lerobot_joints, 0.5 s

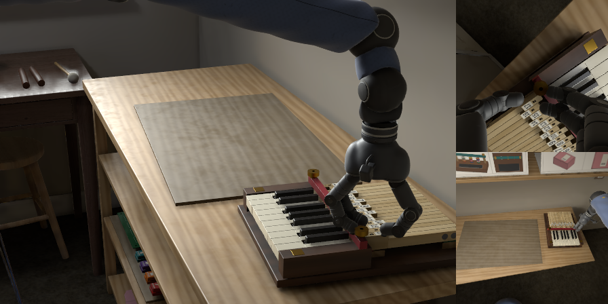R joints 110 54 -141 54 -68 29 -42, 807 -833 79, 0 0 -100, -67 74 0, 31, tips 0 -25 159, 15 32 162, -15 24 160. Torso joints 677. Base. Camera 174 -1884 714, 30 88 -37, 94 -33 -1
{"j1.pos": 109.9, "j2.pos": 54.0, "j3.pos": -140.8, "j4.pos": 53.8, "j5.pos": -67.5, "j6.pos": 29.2, "j7.pos": -41.8, "grip.pos": 20, "thumb_x.pos": 0.0, "thumb_y.pos": -25.3, "thumb_z.pos": 158.7, "index_x.pos": 15.2, "index_y.pos": 31.8, "index_z.pos": 161.9, "middle_x.pos": -15.2, "middle_y.pos": 24.4, "middle_z.pos": 160.0, "t1.pos": 677.2, "forward.pos": 0.0, "left.pos": 0.0, "turn_left.pos": 0.0}

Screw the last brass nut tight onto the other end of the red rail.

{"j1.pos": 111.9, "j2.pos": 52.0, "j3.pos": -148.1, "j4.pos": 54.5, "j5.pos": -62.9, "j6.pos": 33.2, "j7.pos": -94.7, "grip.pos": 12, "thumb_x.pos": 0.0, "thumb_y.pos": -26.0, "thumb_z.pos": 158.6, "index_x.pos": 15.2, "index_y.pos": 12.8, "index_z.pos": 155.5, "middle_x.pos": -15.2, "middle_y.pos": 24.5, "middle_z.pos": 160.2, "t1.pos": 677.1, "forward.pos": 0.0, "left.pos": 0.0, "turn_left.pos": -0.1}
